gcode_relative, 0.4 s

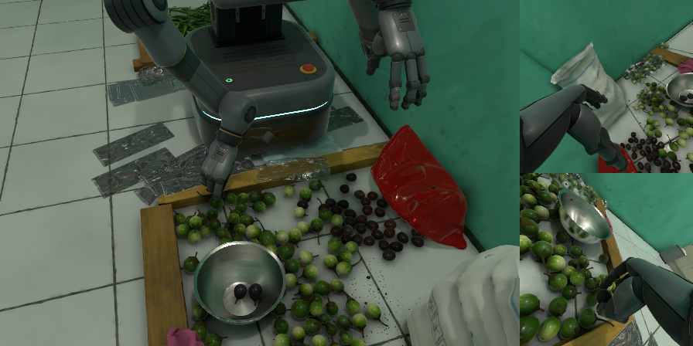R 407 -214 92, -7 -14 -99, 77 -64 3, 12, tips 16 27 123, 25 66 125, 6 45 64, -14 42 56. L 548 103 448, 0 0 -100, -100 0 0, 96, tips 17 13 122, 29 -106 123, 6 -107 125, -18 -107 121. Camera 1137 -322 883, -68 21 -70, 28 96 1

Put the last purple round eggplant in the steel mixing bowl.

T1 G91 G1 X0.4 Y0.2 Z4.5 A0.0 B0.0 C0.0 S0.0
